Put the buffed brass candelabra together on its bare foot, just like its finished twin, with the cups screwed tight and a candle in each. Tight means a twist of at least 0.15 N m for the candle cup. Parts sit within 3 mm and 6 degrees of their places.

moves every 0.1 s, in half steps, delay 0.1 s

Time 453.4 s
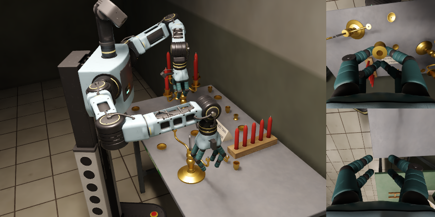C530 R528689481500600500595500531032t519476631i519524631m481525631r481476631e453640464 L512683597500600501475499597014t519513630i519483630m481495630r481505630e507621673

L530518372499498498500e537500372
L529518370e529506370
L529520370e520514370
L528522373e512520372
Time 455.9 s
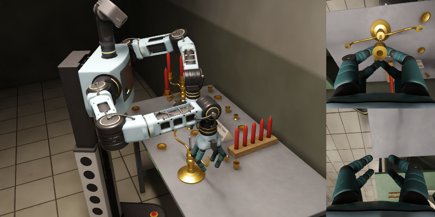C530 R528689481500600500595500531032t519476631i519524631m481525631r481476631e453640464 L522697558500600500474500597014t519513630i519483630m481495630r481505630e513628633

L497512504497498504500
L497526506496498505500
L497542506496500505500
L497548506
L497544504496500502500
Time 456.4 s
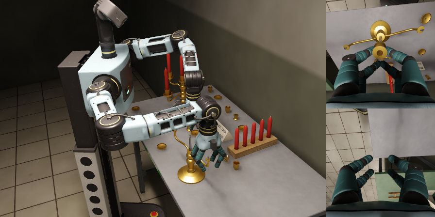C530 R528689481500600500595500531032t519476631i519524631m481525631r481476631e453640464 L521701558498600499474501597014t519513630i519483630m481495630r481505630e514632634

L497538504
L497536504
L497544504e501520490
L497564504e500526488
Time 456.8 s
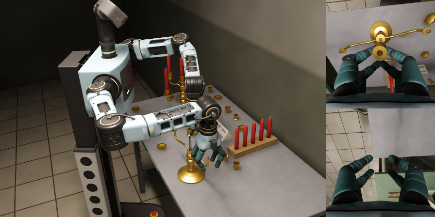C530 R528689481500600500595500531032t519476631i519524631m481525631r481476631e453640464 L521707558497600498474501596014t519513630i519483630m481495630r481505630e514635634

L498582501
L499590503
L498586501
L496566502
